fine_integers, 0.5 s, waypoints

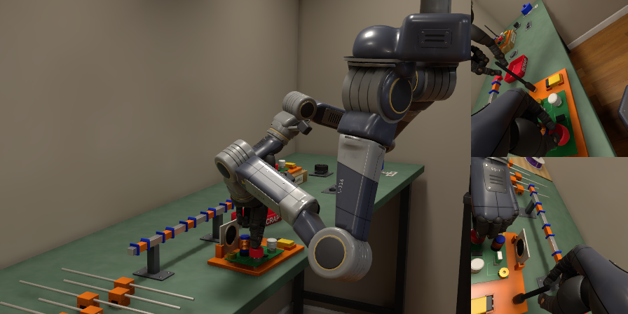R 444 -42 140, 0 0 -100, 70 72 0, 4, tips 15 32 125, 16 58 125, 7 45 70, -10 41 64, -22 40 57. L 367 114 67, 1 -1 -100, -19 98 -1, 0, tips 15 -38 124, 16 -57 125, 7 -44 74, -10 -41 66, -22 -39 60. Base. Camera -262 1385 533, 47 -86 -19, -88 -48 1
44380,-4204,13994,-11804,-29112,30,430,1457,3204,12457,1639,5767,12528,668,4502,7022,-1008,4062,6360,-2168,4030,5697,36724,11419,6714,-3020,31212,-147,0,1504,-3755,12416,1598,-5666,12532,663,-4354,7401,-981,-4052,6629,-2168,-3917,6002,0,0,0

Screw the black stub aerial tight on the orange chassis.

43864,-4173,13830,-11871,-29078,36,308,1548,3391,12461,1574,5882,12531,598,4357,7410,-1007,4059,6601,-2166,3901,5905,36831,11446,5397,-3037,31273,-55,829,1606,-3219,12595,1406,-6859,12767,658,-4348,7384,-981,-4051,6636,-2151,-3920,6012,17,-14,0
